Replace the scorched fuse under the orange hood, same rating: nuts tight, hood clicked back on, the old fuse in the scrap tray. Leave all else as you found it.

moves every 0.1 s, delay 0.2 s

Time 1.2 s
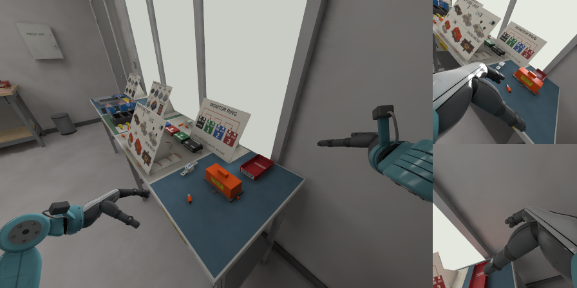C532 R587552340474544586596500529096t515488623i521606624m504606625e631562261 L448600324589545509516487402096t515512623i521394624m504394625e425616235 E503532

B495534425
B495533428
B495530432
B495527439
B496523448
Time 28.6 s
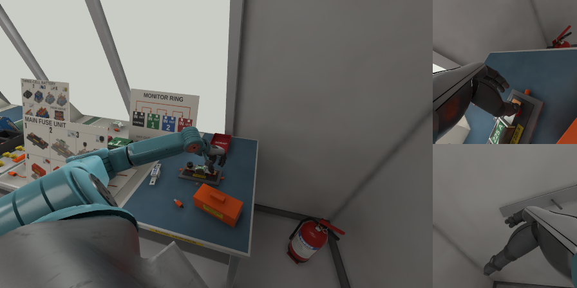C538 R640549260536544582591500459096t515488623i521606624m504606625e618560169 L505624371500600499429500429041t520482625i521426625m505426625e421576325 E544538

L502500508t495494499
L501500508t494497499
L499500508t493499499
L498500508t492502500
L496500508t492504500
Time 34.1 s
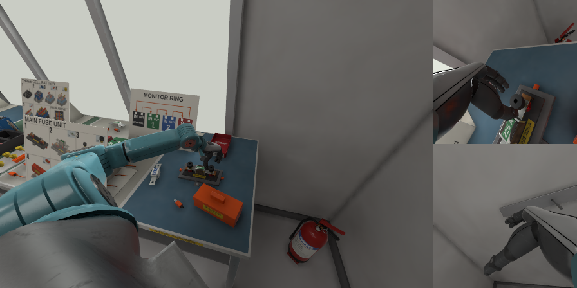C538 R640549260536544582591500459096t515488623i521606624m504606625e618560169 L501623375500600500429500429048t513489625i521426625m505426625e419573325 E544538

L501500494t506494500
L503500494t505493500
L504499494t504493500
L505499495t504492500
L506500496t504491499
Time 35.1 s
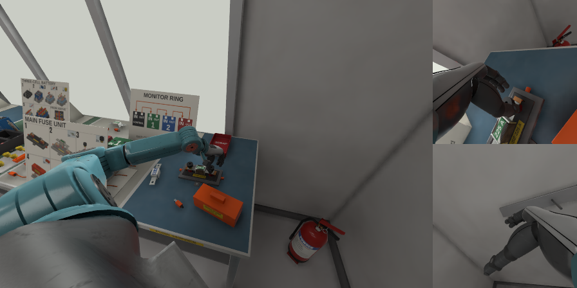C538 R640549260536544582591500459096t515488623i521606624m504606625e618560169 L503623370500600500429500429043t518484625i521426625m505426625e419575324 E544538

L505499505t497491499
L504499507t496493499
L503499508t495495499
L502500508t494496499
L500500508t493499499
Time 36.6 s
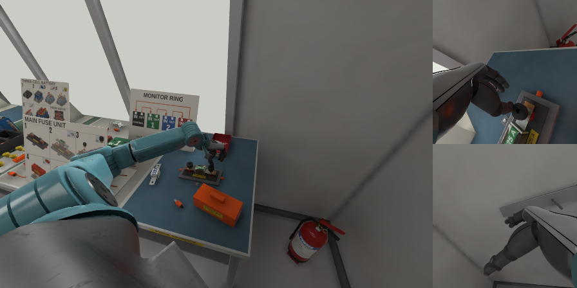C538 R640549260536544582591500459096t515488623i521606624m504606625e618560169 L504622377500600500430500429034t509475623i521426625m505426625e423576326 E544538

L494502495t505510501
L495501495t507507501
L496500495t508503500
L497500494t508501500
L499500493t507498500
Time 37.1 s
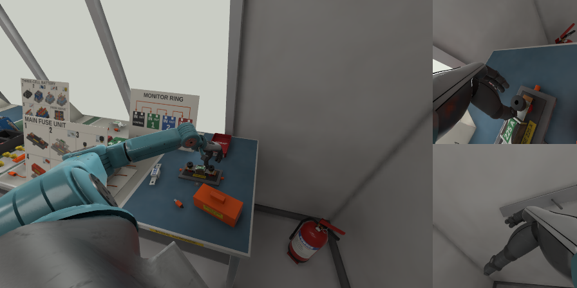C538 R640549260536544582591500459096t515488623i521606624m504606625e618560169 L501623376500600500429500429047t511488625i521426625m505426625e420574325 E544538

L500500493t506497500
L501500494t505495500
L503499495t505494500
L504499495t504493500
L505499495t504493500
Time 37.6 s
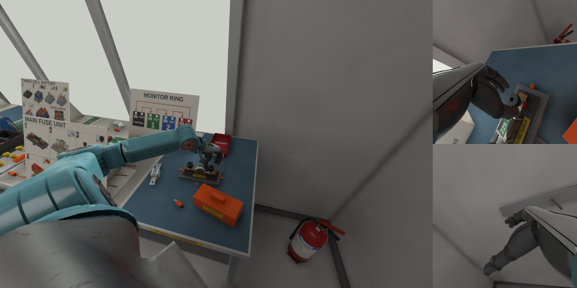C538 R640549260536544582591500459096t515488623i521606624m504606625e618560169 L500623373500600500429500429046t515487624i521426625m505426625e418573324 E544538

L506500496t504492500
L507500498t503491500
L507500499t502491499
L505499501t499492499
Lt497493499
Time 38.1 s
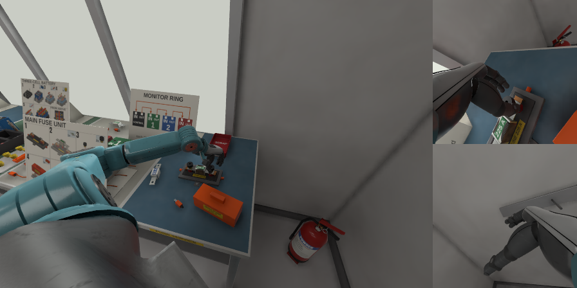C538 R640549260536544582591500459096t515488623i521606624m504606625e618560169 L503623371500600500429500429043t519484625i521426625m505426625e419574324 E544538

L500500502t496494499
Lt495496499
Lt494497499
L500501501t493498500
L503501497t493498500
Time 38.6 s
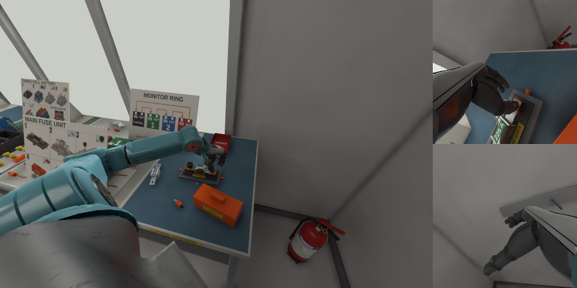C538 R640549260536544582591500459096t515488623i521606624m504606625e618560169 L504623370500600499430500429037t520478624i521426625m505426625e420575325 E544538

L504501492t493499500
L492501494t494499500
L479500500t497501500
L480499503t501503500
Lt503503500
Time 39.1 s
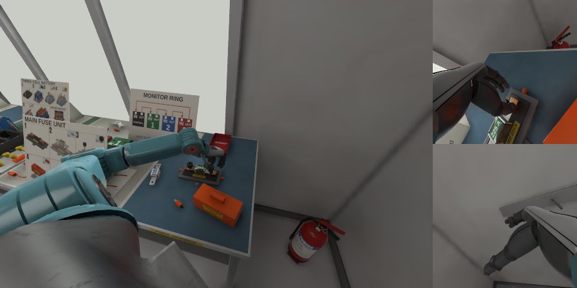C538 R640549260536544582591500459096t515488623i521606624m504606625e618560169 L504623368500600500430500429036t513477624i521426625m505426625e418575324 E544538

hold
hold
hold
Lt501494500i500505500m500505500
Lt501489500i500510500m500511500
Lt500488500i500512500m500512500
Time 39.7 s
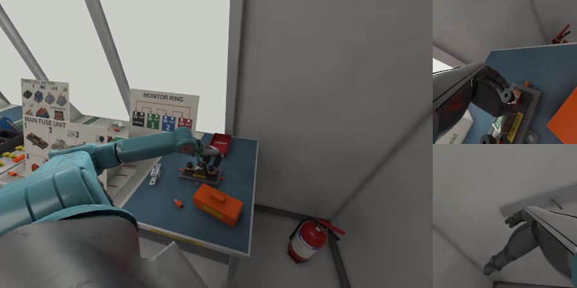C538 R640549260536544582591500459096t515488623i521606624m504606625e618560169 L499623369500600500429500429040t515481624i521426625m505426625e414570323 E544538

Lt500497500i500504500m500502500
Lt500495498i500502499m500500499
Lt501488496i500505498m500501498
Lt502483495i499509497m500505498
hold
Lt502484496i499511497m500505499
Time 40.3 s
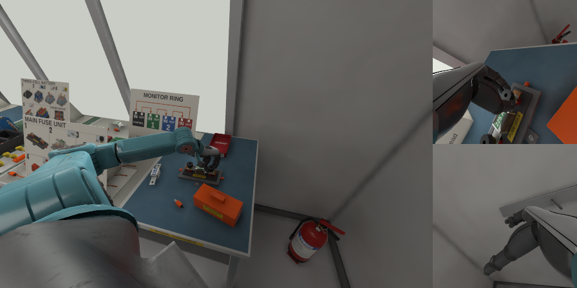C538 R640549260536544582591500459096t515488623i521606624m504606625e618560169 L499623368500600500429500429021t515471624i521435625m505435625e414570323 E544538

hold
L500499500500490500500t501483495
L500499500500469500500
L501499501500453500500t502483495m500505498
L500499502500446501500t504489497i500506498m500504498
L499498502501455501500t506489497m500506498
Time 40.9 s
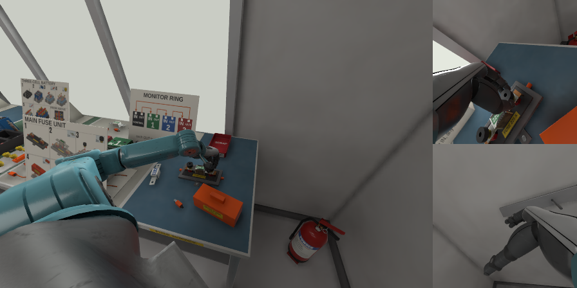C538 R640549260536544582591500459096t515488623i521606624m504606625e618560169 L499623368500600499444500417020t513471624i521436625m504435625e417575322 E544538

L498497501501475501500t507487496i499504498m500508497
L497497501t508485496i499505499m500509497
Lt509484495i498506498m500510496
Lt507487497i499505499m500508497
Lt500489497m500505498
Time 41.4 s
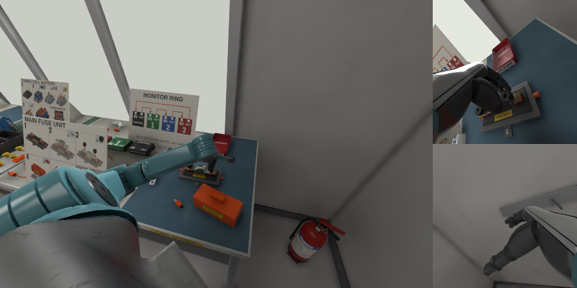C538 R640549260536544582591500459096t515488623i521606624m504606625e618560169 L499622369501600500501500400019t516470624i522438625m504435625e431589321 E544538

Lt498491497i500505498
L500500500t497491497
L500495500
L501490500
L506489500
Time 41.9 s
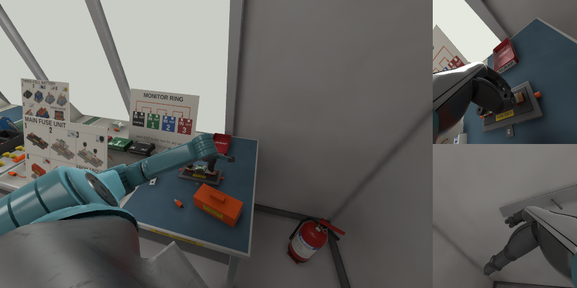C538 R640549260536544582591500459096t515488623i521606624m504606625e618560169 L499622369500600500501500400018t518470624i521437625m504436625e431589321 E544538

L514493500
L525497500
L535499500t498491498m501505498
L538504499
L536509499t498490498i499505499
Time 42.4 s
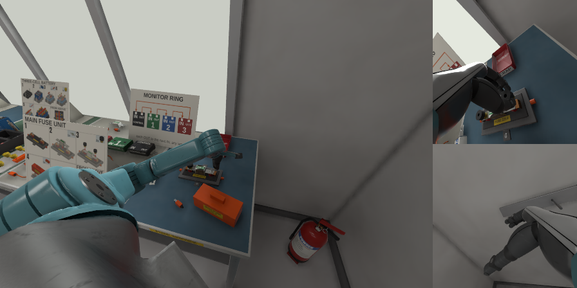C538 R640549260536544582591500459096t515488623i521606624m504606625e618560169 L507618369500600500501500400019t517470624i521437624m503436625e437590324 E544538

L527517500
L517524500t499488497m501506498
L509526500t499486496i499506498m501507497e504505495
L505524500t500485495i500508498
L503518500t499487496i500506498m500507497
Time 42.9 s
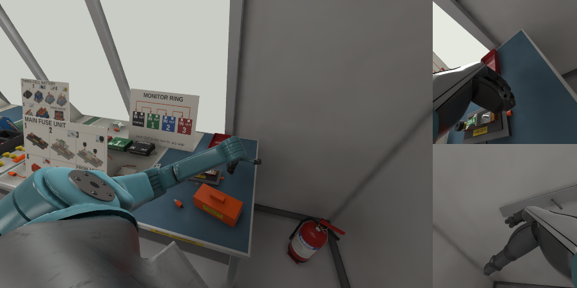C538 R640549260536544582591500459096t515488623i521606624m504606625e618560169 L521624369500600500501500400019t516470624i521437625m504435625e452595324 E544538

L502513499t499491497i500504499m500506497
L500507500
L500503500
hold
hold
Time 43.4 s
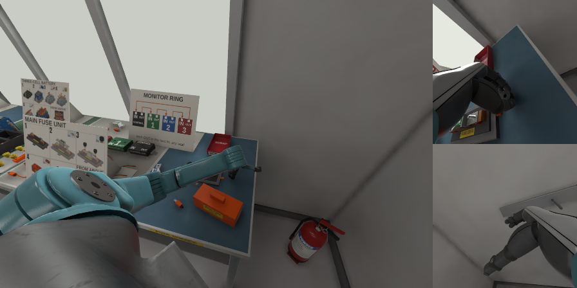C538 R640549260536544582591500459096t515488623i521606624m504606625e618560169 L522633369500600500501500400019t515470624i521438625m504435625e453597322 E544538

Lt500495499i500502500m500503499
L500501500500501500500t500499500i500501500m500501500
Lt500501500i500499500m500499500
Lt500502500i500498500m500499500
L500501500500501500500t500502500i500497500m500498500
L499499500t500503500i500497500m500497500
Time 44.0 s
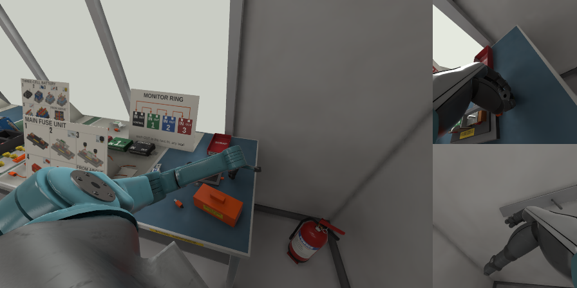C538 R640549260536544582591500459096t515488623i521606624m504606625e618560169 L522633369500600500500500400021t515471624i522437625m504434625e453597322 E544538

L499491500500500500500t500507500i500492500m500492500
L499482500t500507500i500492500m500494500
L497474501m500495500
L490469501500502500500
L478467503500506500500
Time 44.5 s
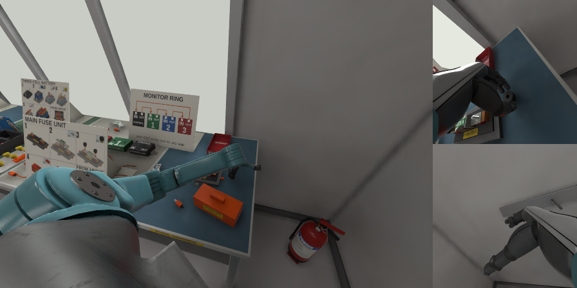C538 R640549260536544582591500459096t515488623i521606624m504606625e618560169 L522630369500600500499500400034t515478624i522429625m504427625e452596323 E544538

L466470505500510500500i499499500
L456481506499514500500e444474502
L449493507499516500500
L449499507500516500500
L452500506500515500500e443464485
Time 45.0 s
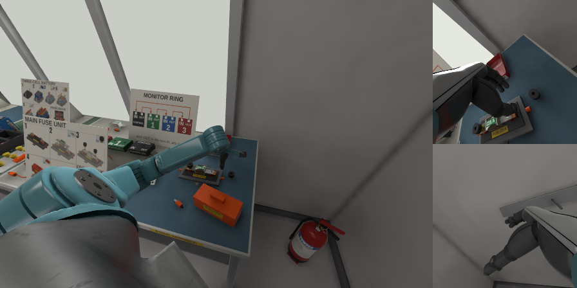C538 R640550260536544582591500459096t515488623i521606624m504606625e618560169 L509616371500600500486500401039t515480624i521426625m504426625e437588326 E544538

L453499506500515500500e453476476
L452500506500516500500e463488470
L459506506500513500500e473497471
L470515504500508501500
L484520503500504501500
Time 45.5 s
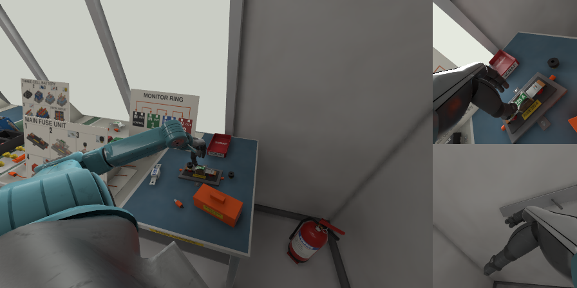C538 R640550260536544582591500460096t515488623i521606624m504606625e618560169 L483615374501600500458500409039t515480624i521426625m504426625e409573315 E544538

L494521501
L499515500
hold
hold
hold
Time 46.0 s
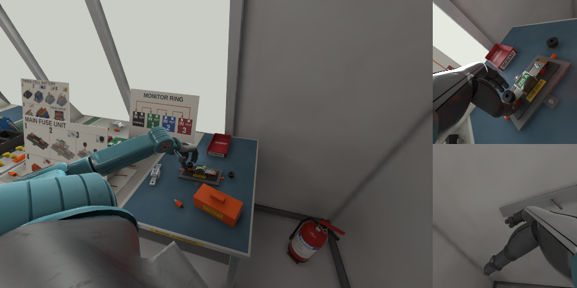C538 R640549260536544582591500459096t515488623i521606624m504606625e618560169 L475623375500600500450500413039t515480624i521426625m504426625e405576309 E544538

hold
L501500503
L502501505
L502501506
L502501505
L502500505
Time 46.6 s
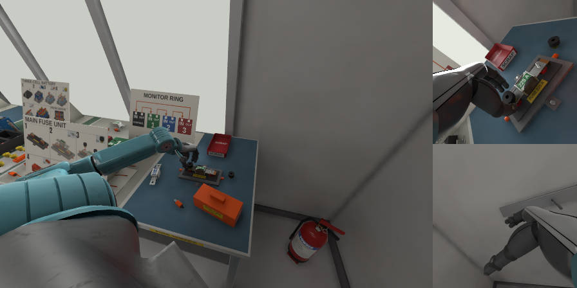C538 R640549260536544582591500459096t515488623i521606624m504606625e618560169 L475624376500600500451500413039t515480624i521426625m504426625e406575310 E544538

L503500505
L504500504t500498500
L506500501
L507500500t500494500
L507500501t501492500
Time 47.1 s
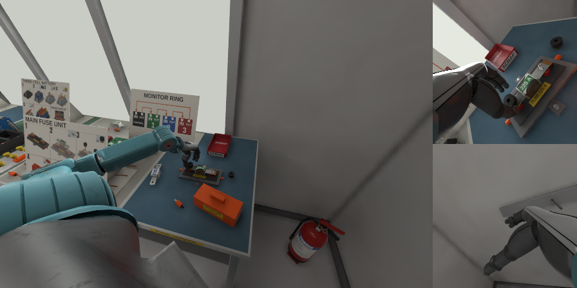C538 R640549260536544582591500459096t515488623i521606624m504606625e618560169 L476624378500600500451500413044t515485624i521426625m504426625e407575312 E544538

L507500503t502491500
L507500504t503489500
L506501505t503487499
L504501507t501486499
L502501508t499487499
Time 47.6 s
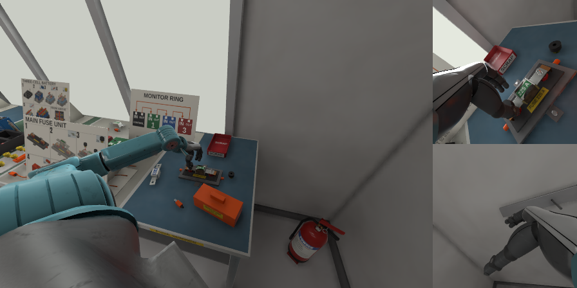C538 R640549260536544582591500459096t515488623i521606624m504606625e618560169 L480624379500600500451500413046t516487625i521426625m504426625e409575314 E544538

L501500508t497489499
L500500508t495492499
L498499507t494496499
L497500507t493499499
L496500506t492502499
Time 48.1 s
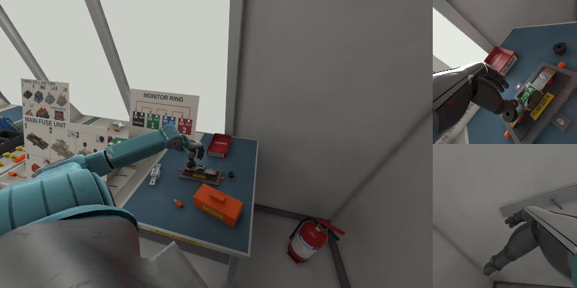C538 R640550260536544582591500459096t515488623i521606624m504606625e618560169 L481624381500600500451500413033t520474624i521426625m504426625e411575316 E544538

L494501505t493505500
L493501504t493508500
L493502502t494510501
L492502500t495512501
L492502499t497513501
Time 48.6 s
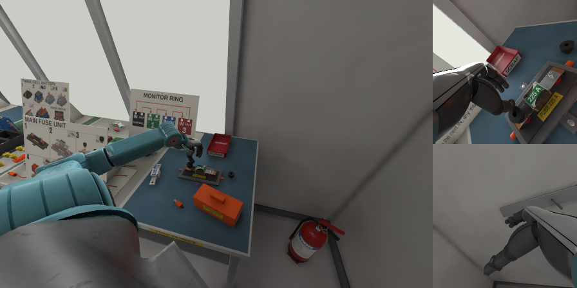C538 R640550260536544582591500459096t515488623i521606624m504606625e618560169 L480624384500600500451500413030t515471623i521426625m504426625e411574317 E544538

L492502497t498515501
L493502495t500515502
L494502494t503515502
L496502493t505512501
L497502493t506508501
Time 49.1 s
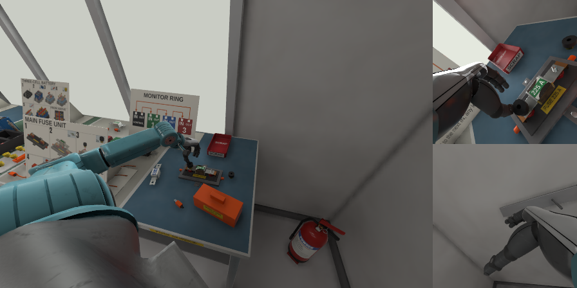C538 R640550260536544582591500459096t515488623i521606624m504606625e618560169 L476624384500600500450500413040t509481624i521426625m504426625e409573315 E544538

L498501493t506504501
L500500493t507500501
L501500493t506497500
L502500494t504495500
L503500495t503493500
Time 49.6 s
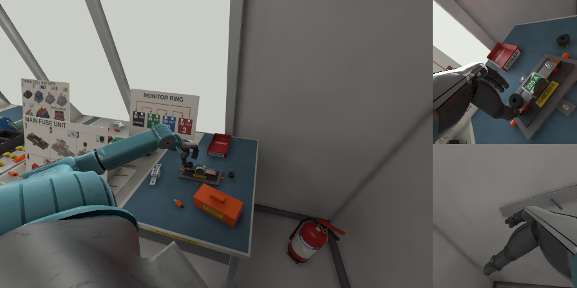C538 R640549260536544582591500459096t515488623i521606624m504606625e618560169 L475624381500600500450500413049t514490625i521426625m504426625e407574313 E544538

L504500495t503493500
L505500495t503492499
L506500497t503492499e501498503
L507500499t503491499
L507499500
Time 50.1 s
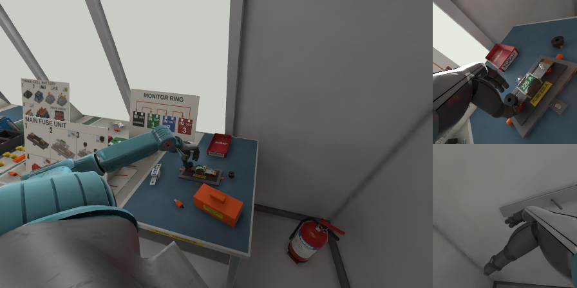C538 R640549260536544582591500459096t515488623i521606624m504606625e618560169 L476624378500600500450500413045t515485625i521426625m504426625e407575312 E544538

L508499501t502490499
L507499503t501489499
L506499505t500489499
L505499506t499489499
L504499507
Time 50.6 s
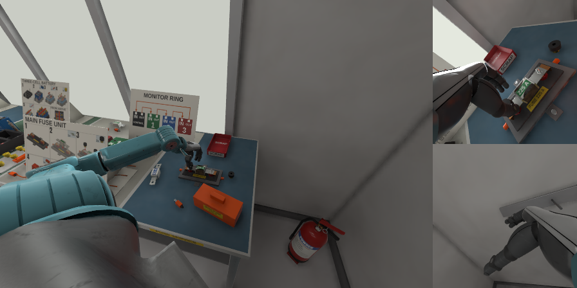C538 R640549260536544582591500459096t515488623i521606624m504606625e618560169 L479624378500600500451500413043t518483625i521426625m504426625e408575314 E544538

L502500508t497491499
L500500509t495494499
L499500508t495497499
L498500508t493499499
L496500507t492502500
